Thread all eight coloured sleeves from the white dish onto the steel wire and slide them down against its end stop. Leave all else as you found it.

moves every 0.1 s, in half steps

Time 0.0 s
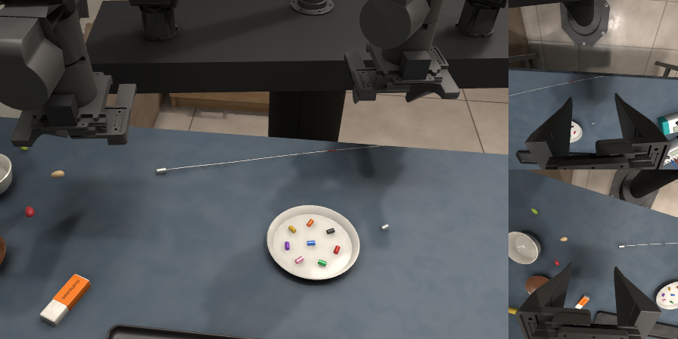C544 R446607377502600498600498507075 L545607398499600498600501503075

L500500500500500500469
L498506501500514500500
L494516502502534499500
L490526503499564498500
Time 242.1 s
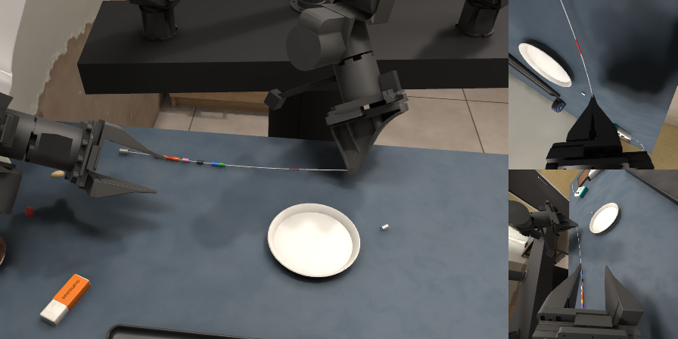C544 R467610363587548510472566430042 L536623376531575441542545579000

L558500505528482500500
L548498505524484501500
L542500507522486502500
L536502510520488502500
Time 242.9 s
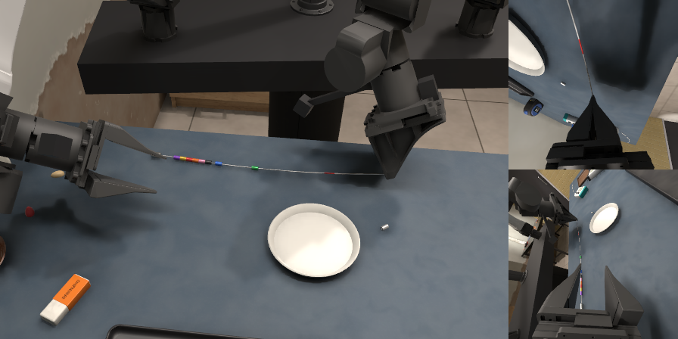C544 R467610363587548510472566430042 L548624375538582458533531589000

L522500502515492503500
L522502505517494502500
L521504507517496502500
L521506507517498502500
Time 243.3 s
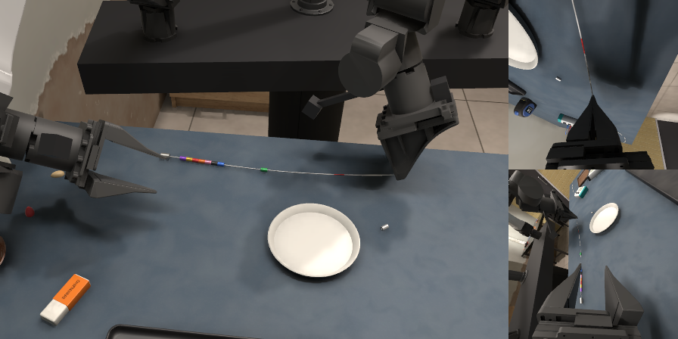C544 R467610363587548510472566430042 L552624375539584463529527592000

L522510508517498502500
L519510508517500502500
L519510508518500503500
L516510507518500503500
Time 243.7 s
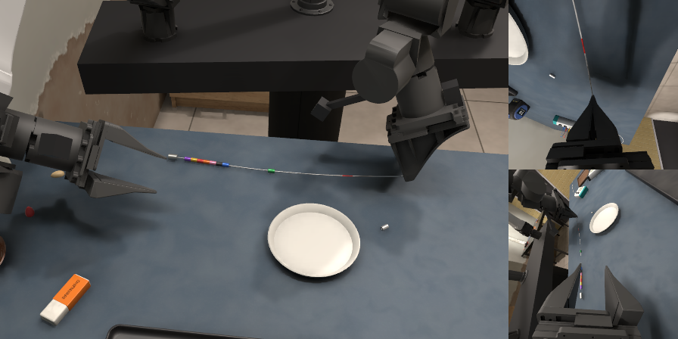C544 R467610363587548510472566430042 L555625375539586467528523593000

L516512507518498503500
L515512506
L516514507517498502500
L515516509517500502500
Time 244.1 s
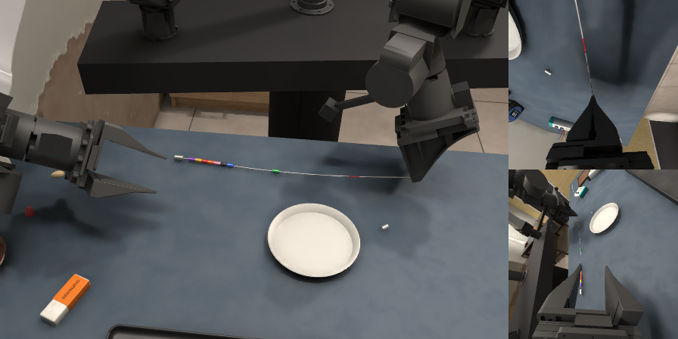C544 R467610363587548510472566430042 L557625375538588471526521594000

L516516507518498503500
L516518507518498503500
L517518509518498503500
L516520510518498503500
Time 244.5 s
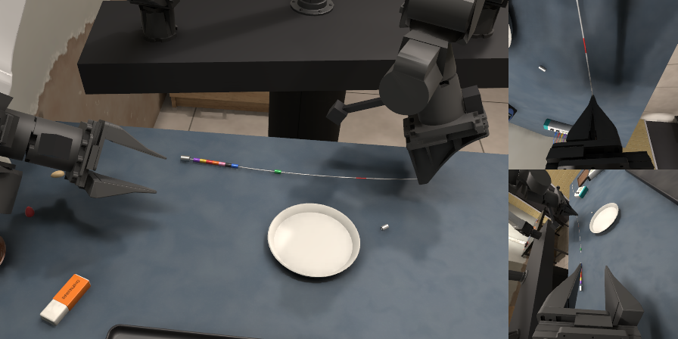C544 R467610363587548510472566430042 L560626375537589476523517596000

L516520510518500503500
L515520509517500505500
L515520509517500505500
L515518509518498506500
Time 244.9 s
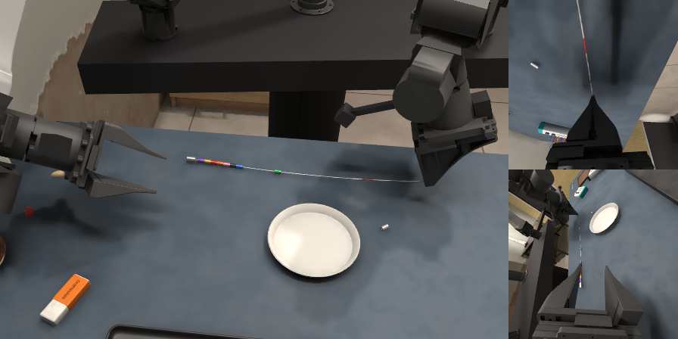C544 R467610363587548510472566430042 L562627375536591480521513597000

L515518509518498506500
L515518509518498506500
L515516509516498507500
L513516507516500507500
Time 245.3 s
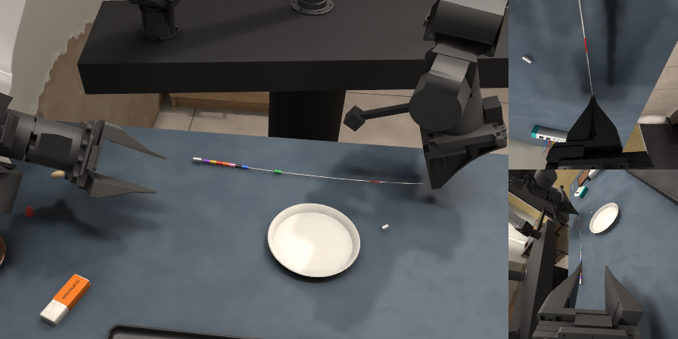C544 R467610363587548510472566430042 L565628375535592484519510598000

L512514508515500506500
L509514508
hold
L499512508511502504500
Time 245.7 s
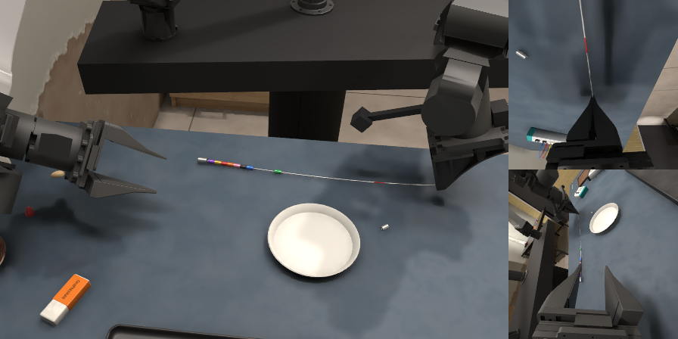C544 R467610363587548510472566430042 L567629375533593487518508598000

L499510508
hold
hold
hold
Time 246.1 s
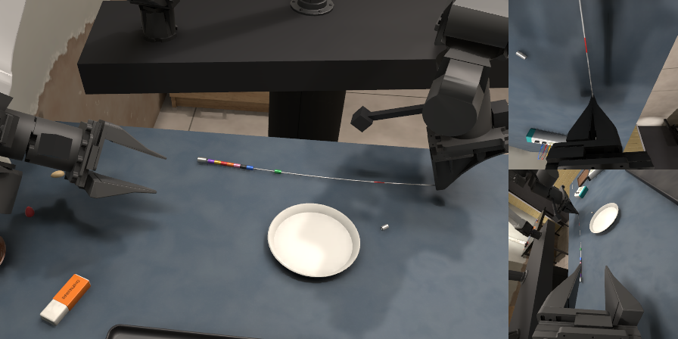C544 R467610363587548510472566430042 L566629375532594487518507598000

hold
hold
hold
hold
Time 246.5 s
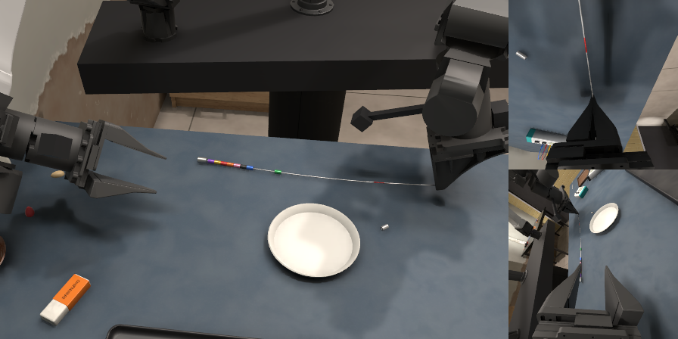C544 R467610363587548510472566430042 L566629375532594487518507598000

hold
hold
hold
hold
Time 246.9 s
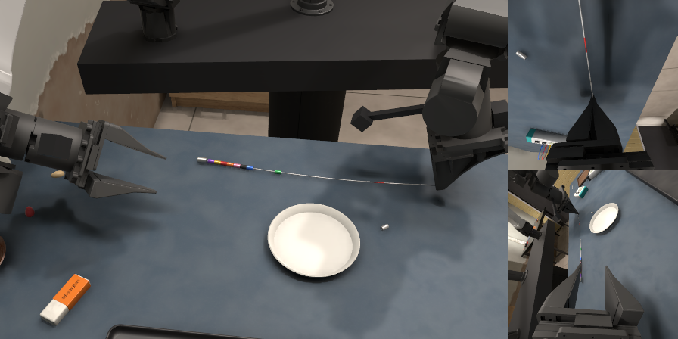C544 R467610363587548510472566430042 L566629375532594487518507598000

hold
hold
hold
hold
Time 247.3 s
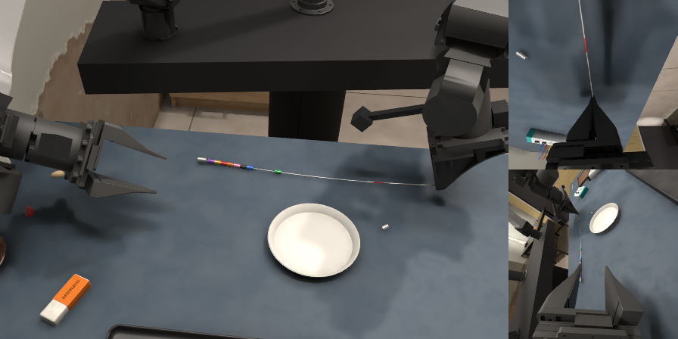C544 R467610363587548510472566430042 L566629375532594487518507598000

hold
hold
hold
hold
hold
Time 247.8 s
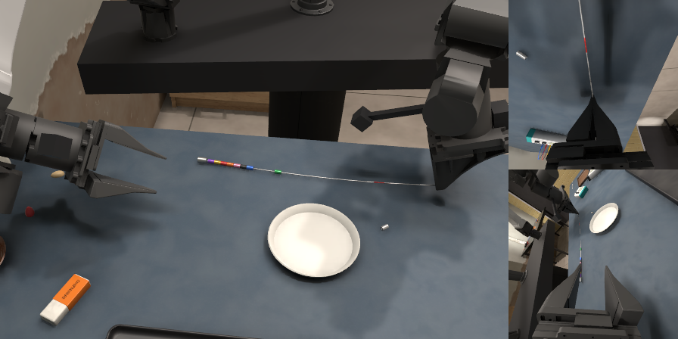C544 R467610363587548510472566430042 L566629375532594487518507598000

hold
hold
hold
hold
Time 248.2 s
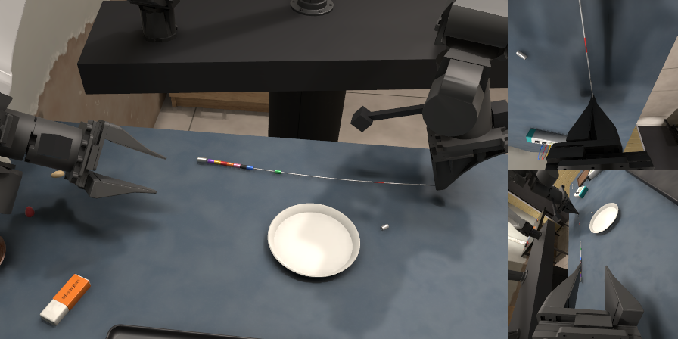C544 R467610363587548510472566430042 L566629375532594487518507598000

hold
hold
hold
hold
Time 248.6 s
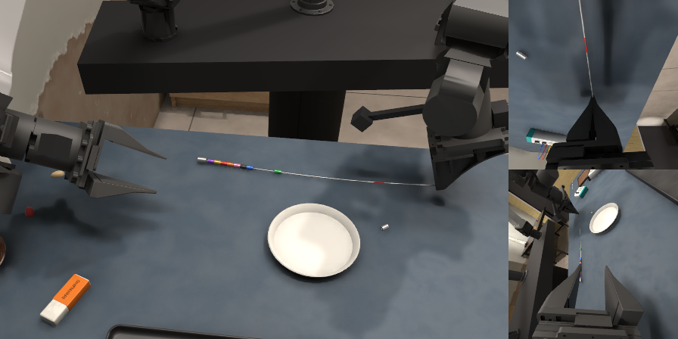C544 R467610363587548510472566430042 L566629375532594487518507598000

hold
hold
hold
hold
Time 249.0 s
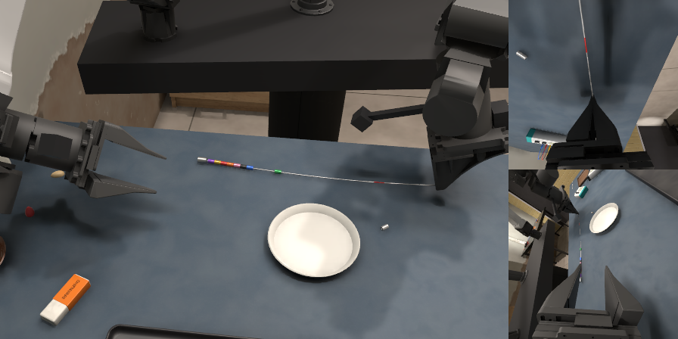C544 R467610363587548510472566430042 L566629375532594487518507598000

hold
hold
hold
L506510508
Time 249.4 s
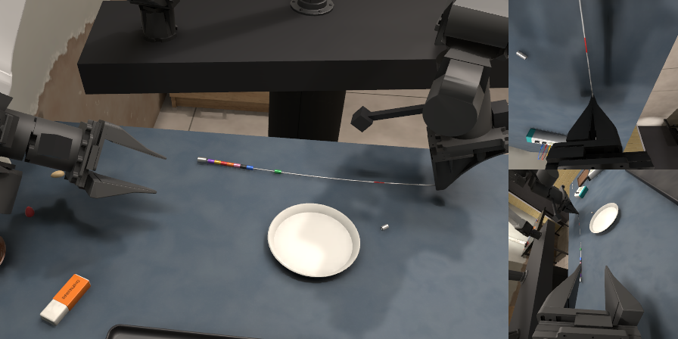C544 R467610363587548510472566430042 L566629375532594487518507598000

L511510507507502502500
L516510507
L519508508505504503500
L518506506502504503500
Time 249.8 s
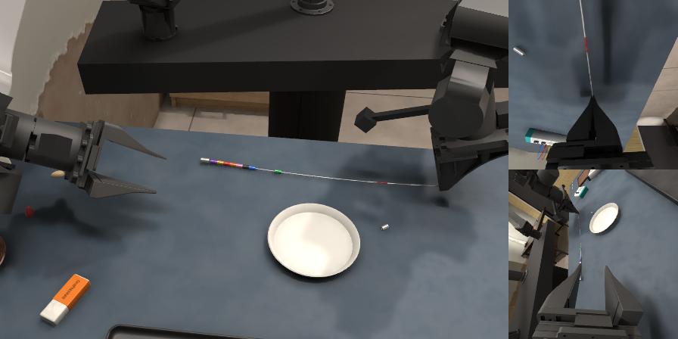C544 R467610363587548510472566430042 L568629374532594487518507598000

L515502503501504504500
L511494494497504505500
L510488487493502508500
L513484484492502506500
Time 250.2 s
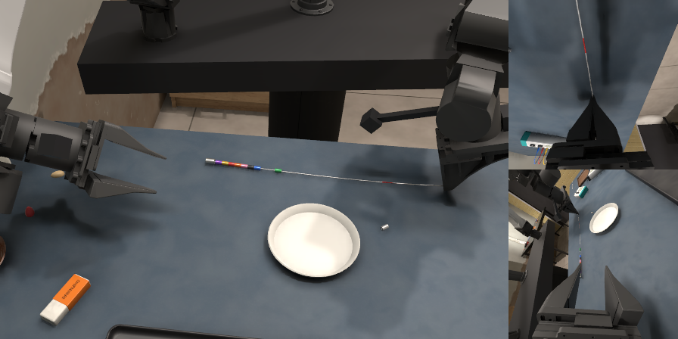C544 R467610363587548510472566430042 L570630376532594489519505598000

L517482483
L519478482491500505500
L519476482490502503500
L517474483
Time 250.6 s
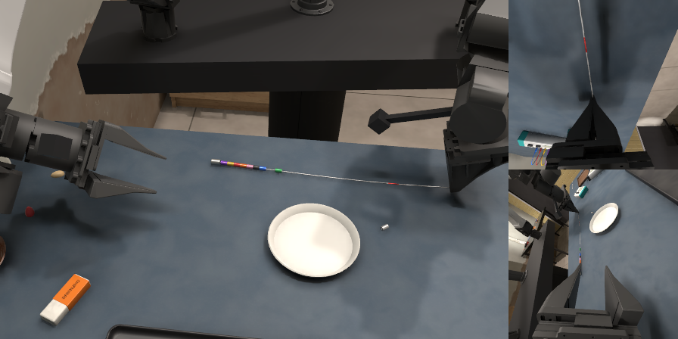C544 R467610363587548510472566430042 L572630375531594489518506598000

L515474483488504504500
L516476485
L517480486
L517482486
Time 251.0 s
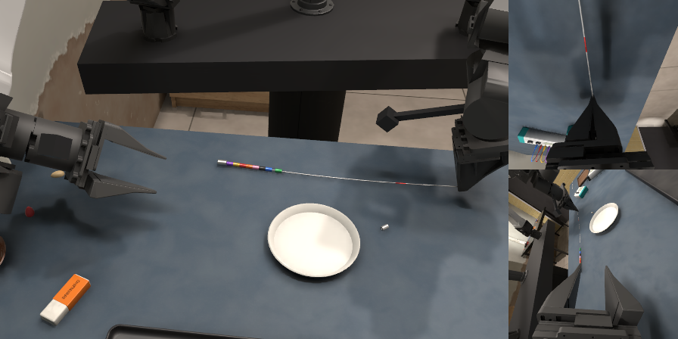C544 R467610363587548510472566430042 L575629374531594488518507598000

L517482483491502502500
L517482483
L519482485
L520482487
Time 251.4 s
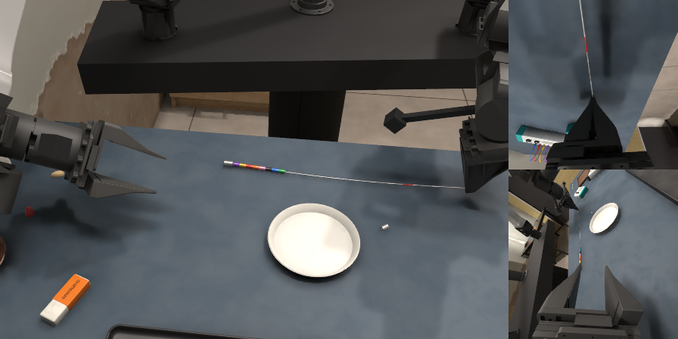C544 R467610363587548510472566430042 L577629373531594487518507598000

L520482487492502499500
hold
hold
hold
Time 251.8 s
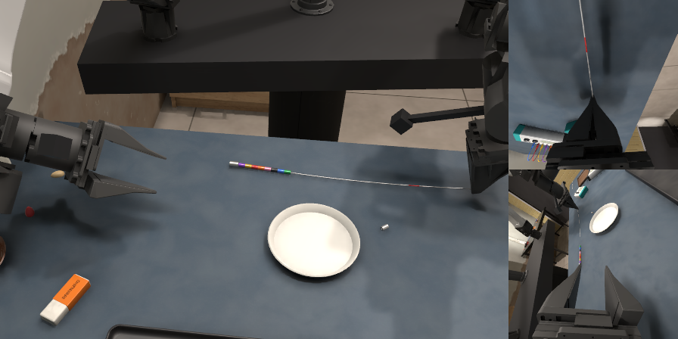C544 R467610363587548510472566430042 L579629373531594488518507598000

hold
hold
hold
hold
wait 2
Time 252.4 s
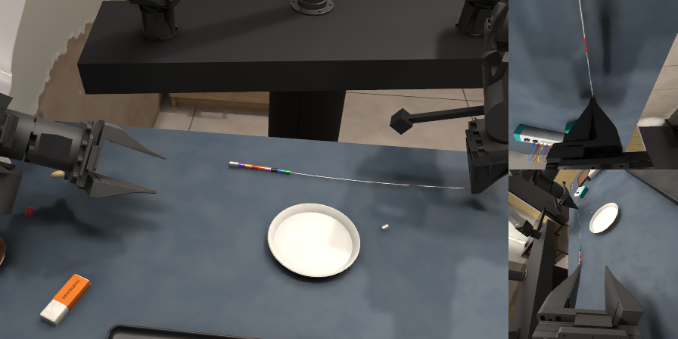C544 R467610363587548510472566430042 L579629373531594488518507598000

hold
L506480488490502500530
hold
hold
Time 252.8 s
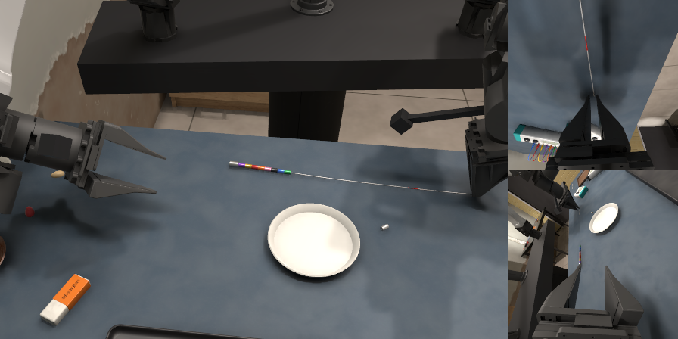C544 R467610363587548510472566430042 L579629373531594487518507598022

hold
L506482488
hold
hold
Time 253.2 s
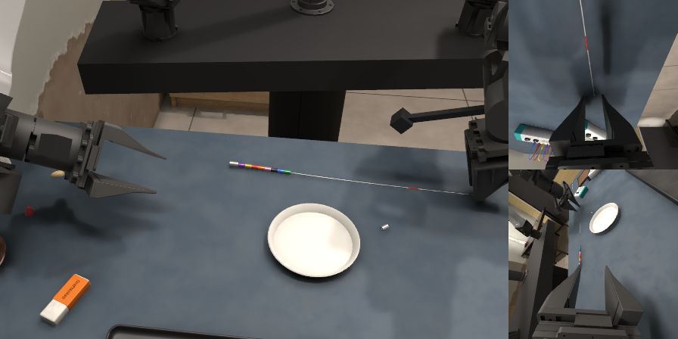C544 R467610363587548510472566430042 L579629373531594487518508598030

L507470489494502499500
L507452489
L507432489496502498500
L505410491
L504392489
L505384493494500499500
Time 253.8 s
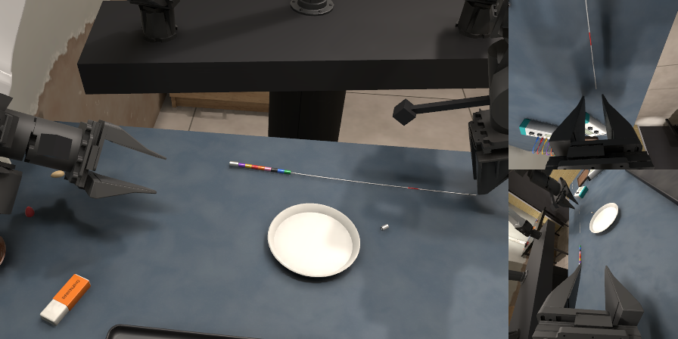C544 R467610363587548510472566430042 L579624372531594487518508598030

L507394502
L509410511
L510432515
hold
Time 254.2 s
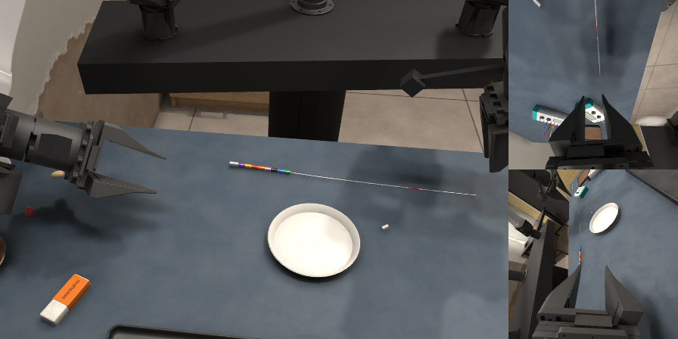C544 R467610363587548510472566430042 L579612371530594485518510598030

L507462509
hold
hold
hold
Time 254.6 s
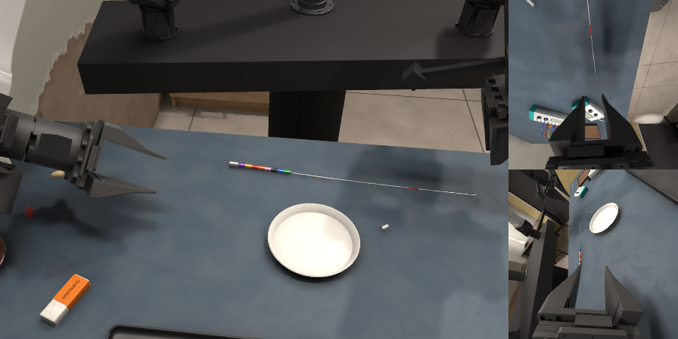C544 R467610363587548510472566430042 L579611373531594487518507598030

hold
hold
hold
hold
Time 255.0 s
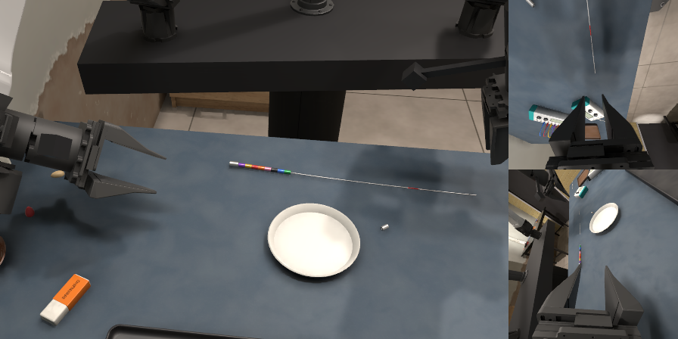C544 R467610362587548510472566430042 L579611373531594488518507598030

hold
hold
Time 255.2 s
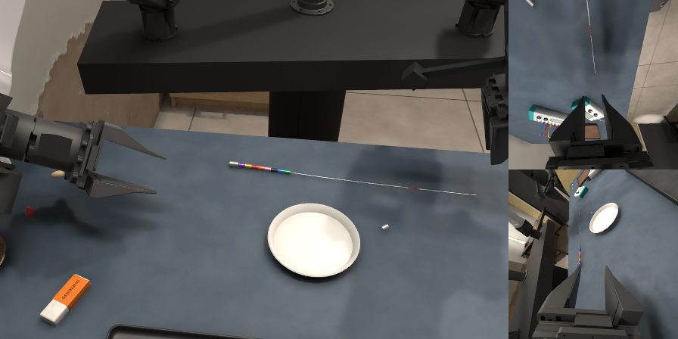C544 R467610362587548510472566430042 L579611373531594488518507598030

hold
hold
hold
hold
hold
hold
hold
hold
hold
hold
hold
hold
hold
hold
hold
hold
hold
hold
hold
hold
hold
hold
hold
hold
hold
hold
hold
hold
hold
hold
hold
hold
hold
hold
hold
hold
hold
hold
hold
hold
hold
hold
hold
hold
hold
hold
hold
hold
hold
hold
hold
L503472495
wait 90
done
